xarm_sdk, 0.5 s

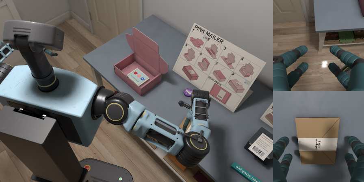R 325 -488 842, 0 0 -100, 96 -29 0, 106, tips 19 -61 131, 19 61 131, -19 61 131, -19 -61 131. L 503 333 967, 49 -34 -81, -58 -82 0, 39, tips 19 28 131, 19 -28 131, -19 -28 131, -19 28 131. Base. Camera -365 -468 1981, 56 22 -80, 31 -95 -4
right.set_servo_cartesian([324.6, -488.4, 842.3, 179.9, -0.1, 73.2])
right.set_gripper_position(803)
right.move_thumb(18.9, -60.7, 131.0)
right.move_index(18.6, 61.0, 131.3)
right.move_middle(-18.6, 60.7, 131.4)
right.move_ring(-18.6, -61.1, 131.2)
left.set_servo_cartesian([502.9, 333.4, 967.3, -179.7, -36.4, -35.4])
left.set_gripper_position(299)
left.move_thumb(18.9, 27.8, 131.1)
left.move_index(18.6, -27.8, 130.9)
left.move_middle(-18.6, -27.9, 130.9)
left.move_ring(-18.6, 27.8, 130.5)
base.move(0.0, 0.0, 0.0)

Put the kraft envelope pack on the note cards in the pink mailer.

right.set_servo_cartesian([324.5, -489.4, 815.1, 179.8, -0.1, 73.2])
right.set_gripper_position(802)
right.move_middle(-18.6, 60.7, 131.5)
right.move_ring(-18.6, -61.0, 131.3)
left.set_servo_cartesian([503.3, 333.4, 967.1, -179.7, -36.4, -35.4])
left.set_gripper_position(302)
left.move_thumb(18.9, 27.9, 131.2)
left.move_index(18.6, -27.5, 130.8)
left.move_middle(-18.6, -27.5, 130.9)
left.move_ring(-18.6, 28.0, 130.6)
base.move(0.1, 0.1, 0.0)
